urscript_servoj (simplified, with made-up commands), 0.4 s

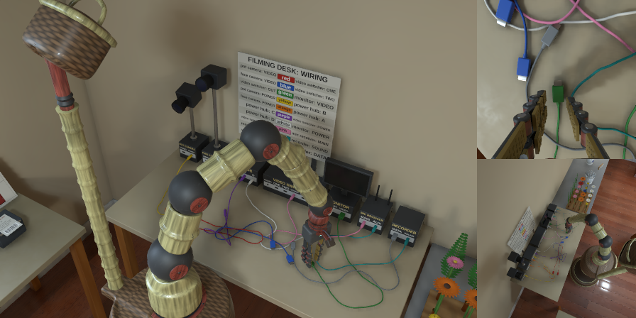R joints 30 20 36 95 2 29 -92, 492 -254 905, 0 2 -100, 87 -50 -1, 32. Torso joints 296. Base. Camera -595 -626 2271, 66 41 -63, 52 -85 -1
servoj([0.5153, 0.3542, 0.6297, 1.6499, 0.0391, 0.5119, -1.6003])
rq_move(193)
set_torso([0.296])
set_base([0.000, 0.000, 0.0000])

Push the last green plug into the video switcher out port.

servoj([0.5161, 0.3837, 0.6446, 1.6343, 0.0452, 0.4744, -1.6078])
set_base([0.000, 0.000, -0.0001])
